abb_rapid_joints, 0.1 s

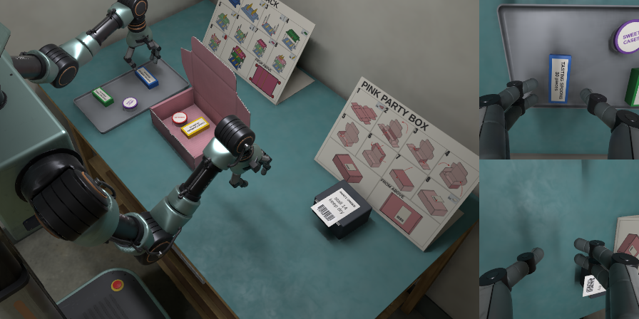R joints 17 -5 114 -3 -114 0, 524 -207 167, 29 5 -96, 96 -1 29, 40, tips 0 -29 145, 12 28 146, -12 28 146. L joints 40 23 59 18 -100 -14, 591 442 90, 0 0 -100, -100 4 0, 56, tips 0 37 146, 12 -36 147, -12 -36 147. Torso joints 755. Base. Camera -4 -785 1231, 40 47 -79, 77 -64 0
T_ROB_R: MoveAbsJ [17.3,-5.0,113.5,-2.5,-113.6,-0.2], vmax, fine, tool0;
T_ROB_R: g_MoveTo 39.7;
T_ROB_R: Set_thumb [0.0,-29.1,145.4];
T_ROB_R: Set_index [11.5,27.6,146.4];
T_ROB_R: Set_middle [-11.5,27.9,146.2];
T_ROB_L: MoveAbsJ [39.5,23.5,58.9,18.1,-100.0,-14.2], vmax, fine, tool0;
T_ROB_L: g_MoveTo 55.6;
T_ROB_L: Set_thumb [0.0,37.0,145.6];
T_ROB_L: Set_index [11.5,-35.7,146.5];
T_ROB_L: Set_middle [-11.5,-35.8,146.6];
Set_torso [755.5];
Set_base [0.0,0.0,0.0];

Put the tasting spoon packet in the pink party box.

T_ROB_R: g_MoveTo 40.4;
T_ROB_R: Set_thumb [0.0,-29.4,145.4];
T_ROB_R: Set_middle [-11.5,27.8,146.3];
T_ROB_L: MoveAbsJ [39.4,23.4,57.4,18.1,-98.4,-14.7], vmax, fine, tool0;
T_ROB_L: g_MoveTo 56.1;
T_ROB_L: Set_thumb [0.0,36.3,145.6];
T_ROB_L: Set_index [11.5,-36.4,146.6];
T_ROB_L: Set_middle [-11.5,-36.1,146.7];
Set_base [-0.1,0.0,0.0];
